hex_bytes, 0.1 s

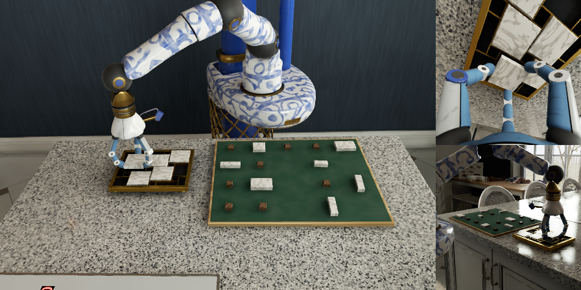R -270 646 891, 1 100 -1, -6 -1 -100, 59, tips 0 -35 146, 34 20 146, -34 18 146. Base. Camera 694, -3 56 82, 100 5 0

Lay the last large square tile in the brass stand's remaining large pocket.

8057F18307FD7E57E3B08800800800800800800800800800800800800
